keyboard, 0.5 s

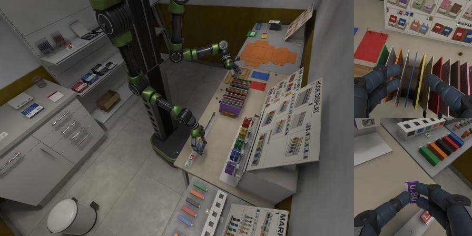R 37 901 470, 7 67 -74, -88 -31 -36, 5, tips 0 -11 145, 12 11 147, -12 11 147. L 370 781 1016, 60 77 -24, -37 0 -93, 36, tips 0 27 145, 12 -26 147, -12 -26 147. Base. Camera 996, -9 77 63, 99 12 0

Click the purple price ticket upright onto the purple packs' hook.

R> d9 r12 s12 k14 q15 j6 x5
